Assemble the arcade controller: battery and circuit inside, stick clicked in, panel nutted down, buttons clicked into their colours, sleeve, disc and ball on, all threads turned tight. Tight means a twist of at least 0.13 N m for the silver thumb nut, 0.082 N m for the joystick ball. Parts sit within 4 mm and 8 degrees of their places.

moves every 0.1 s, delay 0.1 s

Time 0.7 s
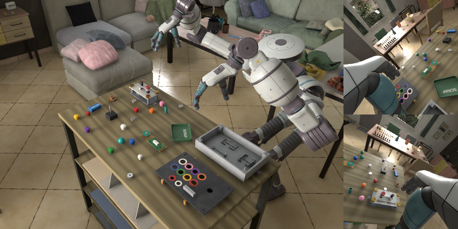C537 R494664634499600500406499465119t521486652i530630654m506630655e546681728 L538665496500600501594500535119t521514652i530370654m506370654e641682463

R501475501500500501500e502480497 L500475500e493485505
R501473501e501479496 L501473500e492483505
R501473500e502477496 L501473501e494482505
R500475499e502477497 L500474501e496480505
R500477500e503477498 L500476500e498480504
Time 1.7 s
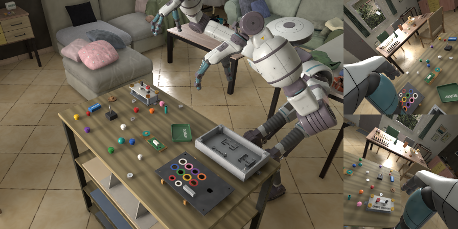C537 R495640634499600500406499465119t521486652i530630654m506630655e548660725 L538641495500600500594500535119t521514652i530370654m506370654e637665467

R500477500e503477499 L500477500e498480504
R500477500e502479498 L501477500e497481504
R500479500e502480499 L500479500e498482503
R499478499e502478499 L499478500e498480504
R499476500e502477498 L499476500e497479504
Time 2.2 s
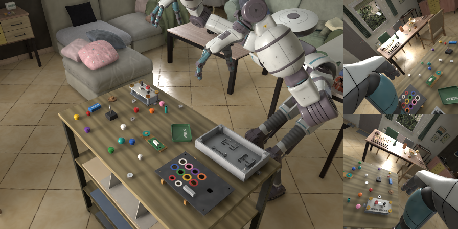C537 R495629634499600500406499465119t521486652i530630654m506630655e549649725 L538630496499600500594501535119t521514652i530370654m506370654e636655469

R500476500e502477498 L500476500e497479504
R501476500e502477499 L501476500e498479504
R500476500e503476499 L501476500e498479504
R500477500e502479499 L500478500e498481503
R500478500e502479499 L500478500e498480504
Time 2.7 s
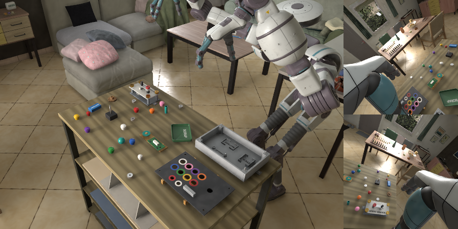C537 R495617634499600500406499465119t521486652i530630654m506630655e550638724 L539618496500600500594500535119t521514652i530370654m506370654e635645471

R500478500e503479500 L500478500e499480503
R500479500e503479500 L500479500e498481503
R501476500e503477500 L500476500e498479504
R501475500e504475500 L500475501e499477504
R501476500e504477500 L501476500e499479504
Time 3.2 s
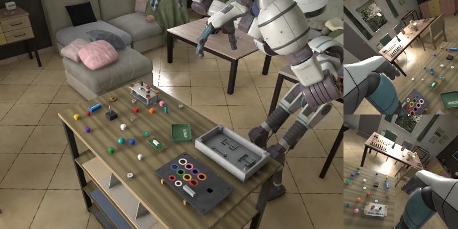C537 R495607634499600500406499465119t521486652i530630654m506630655e551629723 L538608496499600500594501535119t521514652i530370654m506370654e634637472

R500480500e503480500 L501480500e500482503
R500477500e504477500 L500477500e500479504
R500477500e505476501 L500477500e500478504
R500476500e505475501 L500477501e500479505
R500478500e506475501 L501477501e501479505
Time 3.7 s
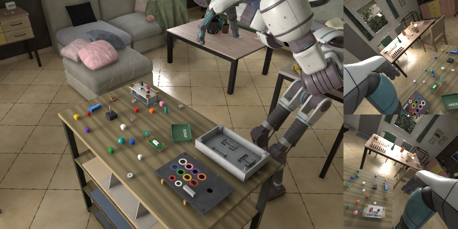C537 R495595634499600500406499465119t521486652i530630654m506630655e553617723 L539596496499600500594500535119t521514652i530370654m506370654e634626475

R500479500e506476502 L500478500e501479506
R500482500e507478503 L499482499e502481505
R499484500e507480502 L498485499e502484506
R498490500e507483503 L498490499e502488505
R497494499e505488502 L498493499500500500500e500493505
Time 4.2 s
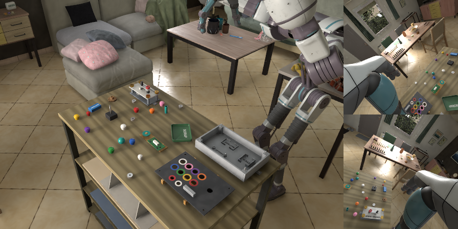C537 R495585634499600500406499465119t521486652i530630654m506630655e557603723 L539586496500600500594500535119t521514652i530370654m506370654e635615478

R497500499500500499500 L498500499500500499500e497500504
R498503499 L498503499
hold
R500498500 L500498500500500500500
hold
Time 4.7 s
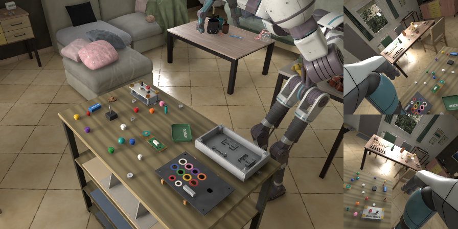C537 R493585634500600500406500465119t521486652i530630654m506630655e557602723 L537587495501600500594499535119t521514652i530370654m506370654e634616479

hold
hold
B501498501
B503496502
B505492503
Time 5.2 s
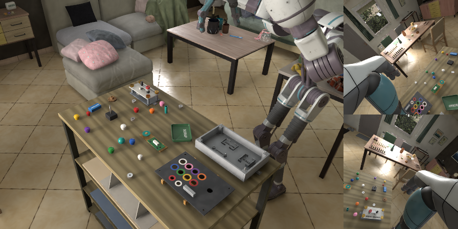C537 R494584634499600500406499465119t521486652i530630654m506630655e557602724 L538586495500600500594499535119t521514652i530370654m506370654e634615479

B507489504
B509486506
B511483508
B513480509
B515477510
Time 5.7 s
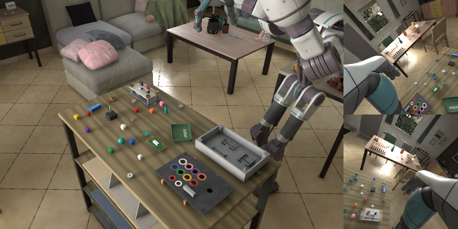C537 R488584635499600500407499464119t521486652i530630654m506630655e550602725 L535586497500600500593500536119t521514652i530370654m506370654e631615482

B516474511
B518471512
B520469513
B521467514
B522465515
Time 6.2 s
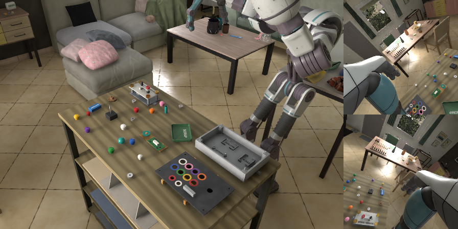C537 R474584636499600500409499460119t521486652i530630654m506630655e530602730 L527586501500600500591500540119t521514652i530370654m506370654e623615491

B524463516
B525462517
B526460518
B526459518
B527458518
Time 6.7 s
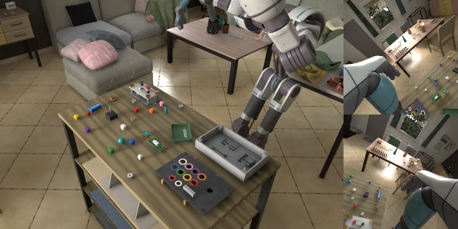C537 R458584637499600500411499455119t521486652i530630654m506630655e511602733 L517586504500600500589500545119t521514652i530370654m506370654e615615499

B527458518
B528458518
B528458519
B528458519
B527458518
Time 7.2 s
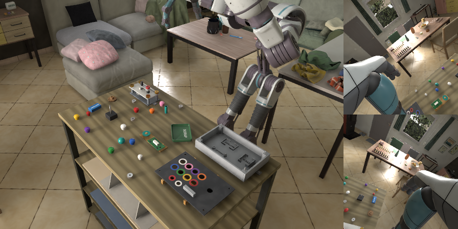C537 R436584636499600499414499449119t521486652i530630654m506630655e479602736 L504586508500600500586500551119t521514652i530370654m506370654e601615511

B526458517
B526459517
B526460518
B525462517
B523464516
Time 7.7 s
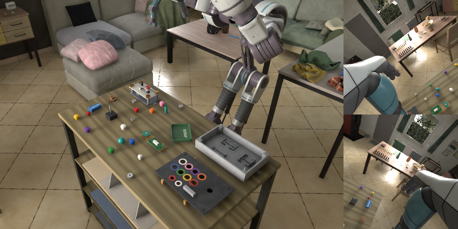C537 R418584636500600499417499444119t521486652i530630654m506630655e459602737 L494586511500600500583500556119t521514652i530370654m506370654e591615518

B522466515
B521468514
B519470513
B517472512
B516475511
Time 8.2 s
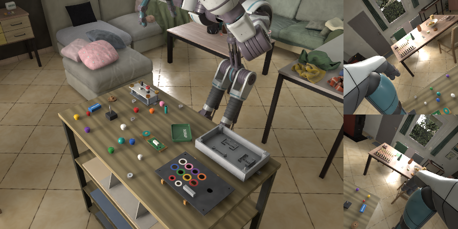C537 R401584633500600499420499439119t521486652i530630654m506630655e434602737 L483586513500600500580499561119t521514652i530370654m506370654e579615526

B514478509
B512481508
B510484507
B509487506
B507490504
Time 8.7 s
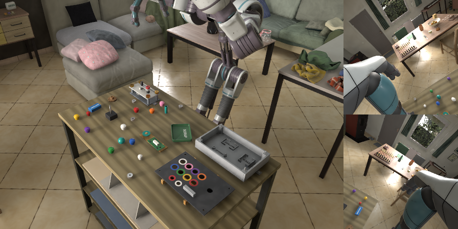C537 R391585631500600499422499437119t521486652i530630654m506630655e422602736 L477586514500600500578499563119t521514652i530370654m506370654e573615529

B504493503
hold
hold
hold
hold
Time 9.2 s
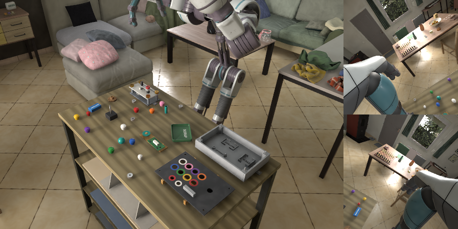C537 R389584631500600499423499437119t521486652i530630654m506630655e420602736 L476586514500600500577499563119t521514652i530370654m506370654e572615530

hold
hold
hold
hold
hold
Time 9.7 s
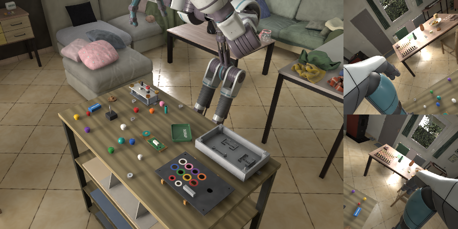C537 R389585631500600499423499437119t521486652i530630654m506630655e420602736 L476586514500600500577499563119t521514652i530370654m506370654e572615530

hold
hold
R503505508500501500500 L494507505e504499499
R507512518500502500500 L486515510e507498499
R511519532500504500500 L478525518500499500500e509495499
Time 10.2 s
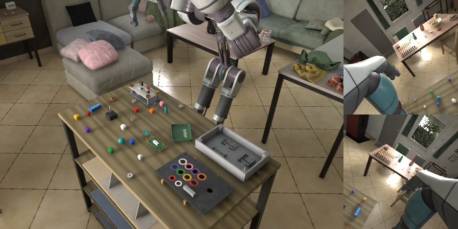C537 R390586632499600499422499437119t521486652i530630654m506630655e420604740 L475588515500600501577499564119t521514652i530370654m506370654e573615530

R515522542500505500500 L472529524e510492499
R517527548500506499500 L468537528500499500500
R518531549500507499500 L466540528500499500500e489512500
R518528549500508499500 L463540528500498501500e481515502
R519530548501508499500 L463540527e480516503
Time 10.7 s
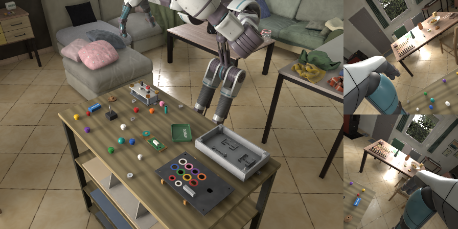C537 R398598654499600499416498445119t521486652i530630654m506630655e423613764 L460604528501600500576500565119t521514652i530370654m506370654e571617530

R520529549501508499500 L464541527e477517504
R520529550501509499500 L466540528501499500500
R520529550501509499500 L466539528500498500500
R519530550501508499500 L465539528500498500500
R518529549500508499500 L464540527500498500500
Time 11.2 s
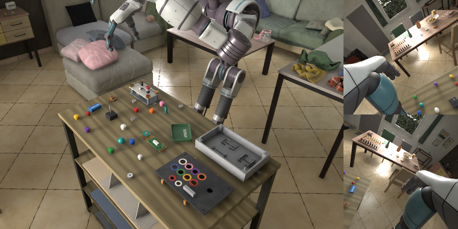C537 R409613678499600500409499458119t521486652i530630654m506630655e433622789 L443624542501600500574500567119t521514652i530370654m506370654e559625533

R518529549500508499500 L464541528500498500500e473516510
R519529549500508499500 L465540528e473515511
R520529549501508499500 L466539528500498501500e472515513
R519528547501507499500 L466540528e472517514
R517525543500506499500 L465540528500498501500
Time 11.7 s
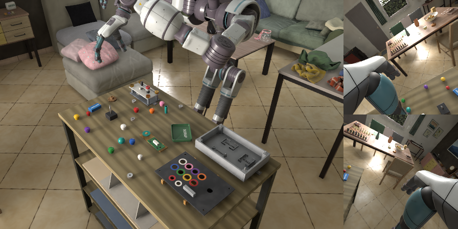C537 R419628702499600500404499471119t521486652i530630654m506630655e453628814 L426644556501600501572499570119t521514652i530370654m506370654e545633540

R513521534500504499500 L465540527
R509515524500503499500 L467538525499498500500
R504508512 L478524517
L490511506
L499500499
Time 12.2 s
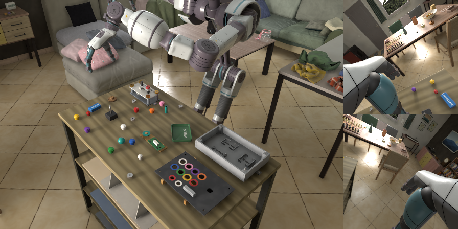C537 R424637715500600499403500477119t521486652i530630654m506630655e467630825 L411661568501600500570500572119t521514652i530370654m506370654e533639547

hold
hold
hold
hold
R498500501 L499500501
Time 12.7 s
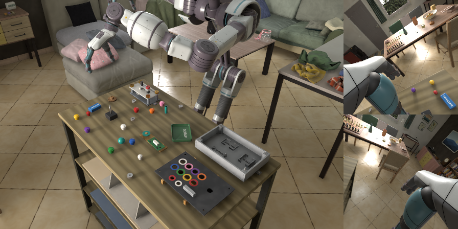C537 R424636715500600500403500477119t521486652i530630654m506630655e466630825 L412660568500600500570500571119t521514652i530370654m506370654e534640547

R499500501
hold
hold
L496502504t500497501i500503501m500503500
L491507508t500494501i500507501m500507500
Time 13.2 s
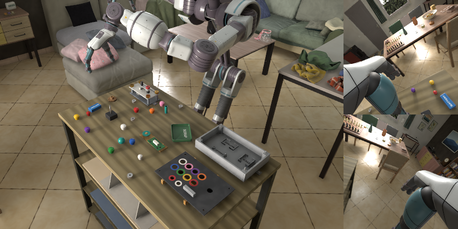C537 R424636715500600500403500477119t521486652i530630654m506630655e467630825 L412660568500600500570500571119t521514652i530370654m506370654e533640547

L485522512t500490501i500510501m500510500e489508508
L482537513t500489501i500510500m500511500e489515509
L480549514500499500500t500489500i500509500m500511500e487522511
L480551515t500499500i500499500m500501500e487524513
L481553515t500490501i500506501m500503500e488525514
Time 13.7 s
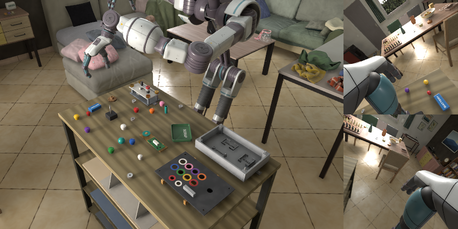C537 R424636715500600500403500477119t521486652i530630654m506630655e467631825 L404676574501600500569500572093t522499654i530385655m506385654e527647552

L481553515500499501500t500499500i500501500e488525515
L482554514t500497499m500505500e488526516
L482554514t500500499i500501499m500504500e488526517
L482553513i500502499e488525518
L483555513500499501500t500498500i500499500m500501500e488525518
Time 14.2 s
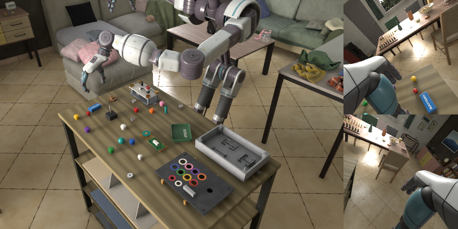C537 R424636715500600500403500477119t521486652i530630654m506630655e467630825 L395702582500600500569500573087t522495653i530387655m506388654e521660561

L485552511t500499500i500502500
L488547509i500502500
L492537506
L497528503
L500515501
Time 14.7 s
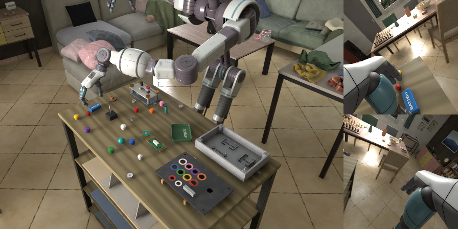C537 R424636715500600500403500477119t521486652i530630654m506630655e467630825 L389725587500600500568500573085t522494653i530390654m506389654e517670568

hold
hold
hold
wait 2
L500500499
hold
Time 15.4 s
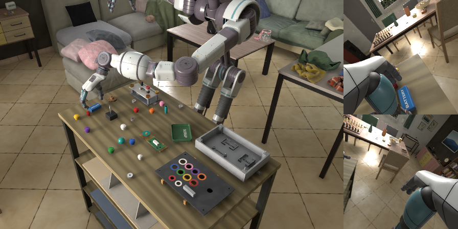C537 R424636715500600500403500477119t521486652i530630654m506630655e467630825 L389728587500600500568500573085t522494653i530390654m506389654e518671568

L500500499
L500500499
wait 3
L500501501
L500503501500499500500
L501506501
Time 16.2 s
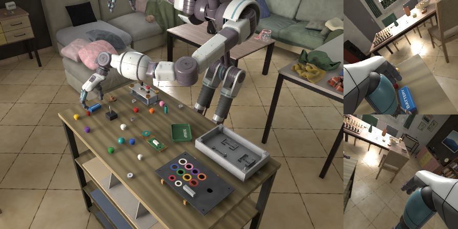C537 R424636715500600500403500477119t521486652i530630654m506630655e467630825 L389728586500600500568500573085t522494653i530390654m506389654e518671568

L501507501
L501507501e499499501
L500506501e498498501
L500505500e498500502
L500507500500500499500e499504502
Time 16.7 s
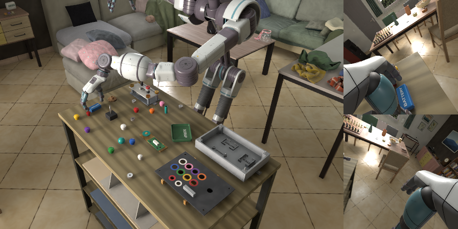C537 R424636715500600500403500477119t521486652i530630654m506630655e467630825 L389731587500600500567500574085t522494653i530390654m506389654e518672569

L500506500
L500506500
L500507499
L500506499
L500506500
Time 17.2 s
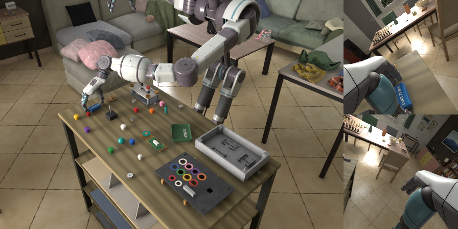C537 R424636715500600500403500477119t521486652i530630654m506630655e467630825 L389735587500600500567500574085t522494653i530390654m506389654e517673570

L500506500
L500506500
L500507500
L500500500
hold
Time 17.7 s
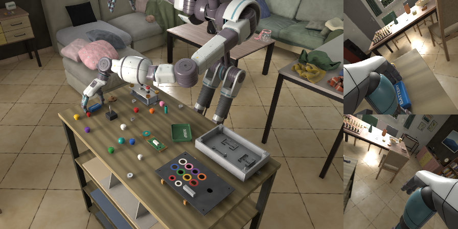C537 R424636715500600500403500477119t521486652i530630654m506630655e467630825 L389736587500600500567500574085t522494653i530390654m506389654e518674570

Lt499500500
hold
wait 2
L500499501t500497500i500502500m500502500
L500498501500500501500t500494500i500505500m500505500
Li500505500
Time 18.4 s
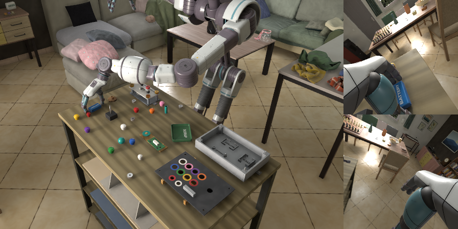C537 R424636715500600500403500477119t521486652i530630654m506630655e467630825 L389736587500600500567500574082t521493653i530391654m506390654e518674570

Lt500495500i500505500m500505500
Lt500495500i500505500m500505500
Li500505500m500505500
Lt500496500i500505500m500505500
Lt500496500i500505500m500505500
